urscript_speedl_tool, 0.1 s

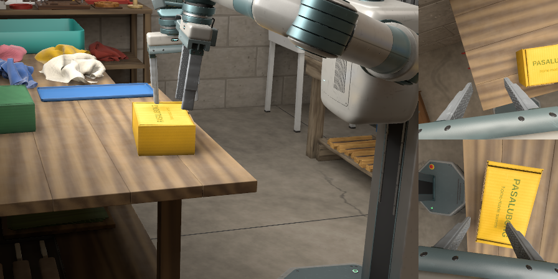R -70 443 1732, 6 100 1, -98 6 -18, 89. L -40 375 1453, -13 99 -3, -18 1 98, 80. Base. Camera 549, 1 30 95, 100 -3 0

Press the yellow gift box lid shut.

speedl(in_tool([-0.157, 0.015, -0.090, -0.13, -0.02, 0.00]), a=5) # right
rq_move(83) # right
speedl(in_tool([0.000, 0.000, 0.000, 0.00, 0.00, 0.00]), a=5) # left
rq_move(96) # left
set_base([0.000, 0.000, 0.00])
